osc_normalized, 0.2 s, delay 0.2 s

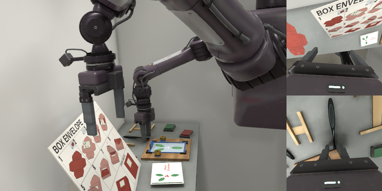R 584 -322 28, 0 0 -100, -8 -100 0, 34. L 384 268 311, -1 0 -100, 0 -100 0, 110. Base. Camera 24 788 511, 44 -87 -23, -90 -43 -8

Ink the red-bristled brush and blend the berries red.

[-0.002, -0.004, -0.004, 0.000, 0.000, 0.000, 0.39, 0.000, 0.000, 0.000, 0.000, 0.000, 0.000, -1.00, 0.000, 0.000, 0.000]
